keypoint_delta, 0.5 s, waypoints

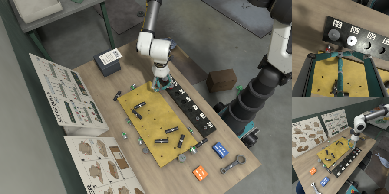R 40 910 575, 0 100 0, 34 0 -94, 17, tips 0 -15 200, 13 7 200, -13 7 200. Base. Camera 946, -3 87 50, 100 4 0

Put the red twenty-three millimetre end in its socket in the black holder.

R500504500503500490496500508t500506500i495497500m505497500 B500500500
